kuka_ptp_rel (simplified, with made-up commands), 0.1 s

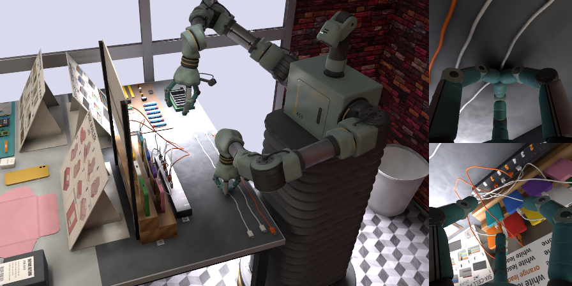R joints 134 52 -117 115 135 -92 69, 465 -258 307, 23 7 -97, 93 27 24, 71, tips 0 -43 147, 37 22 147, -38 22 147. L joints 81 0 -105 100 -129 92 131, 371 -87 3, 0 0 -100, 57 82 0, 0, tips 0 7 134, 7 -4 133, -6 -5 133. Torso joints 371. Base. Camera 1034 944 1116, -41 -70 -59, -87 49 3

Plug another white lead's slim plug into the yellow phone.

R: GRIP(48.1)
L: PTP_REL {A1 1.34, A2 1.44, A3 0.72, A4 2.13, A5 0.48, A6 0.40, A7 -0.31}
L: GRIP(0.5)
